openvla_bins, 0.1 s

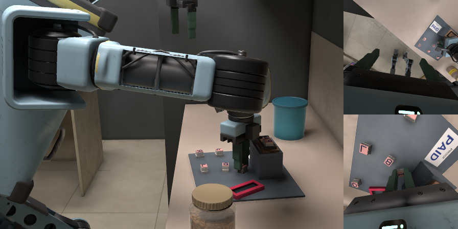R 179 125 1122, 5 95 31, 70 -26 67, 17. L 34 -241 1276, 4 95 31, 37 28 -89, 110. Base. Camera 509, -4 -95 -32

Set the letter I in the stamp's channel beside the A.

128 123 126 128 128 128 0 128 128 128 128 128 128 255 128 128 128
